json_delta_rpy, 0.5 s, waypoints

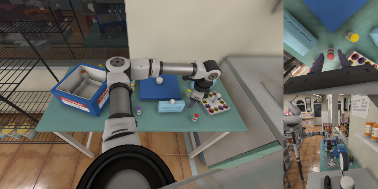R 536 -388 47, -1 0 -100, 71 -70 0, 44. Base. Head -16 52. Camera 242 -21 602, 59 -17 -79, -27 -96 0

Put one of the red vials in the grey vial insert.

{"arm": {"position": {"x": -0.4, "y": 0.2, "z": -1.1}, "rotation": {"roll": -0.1, "pitch": -0.1, "yaw": 0.0}, "grip": 0.11}}
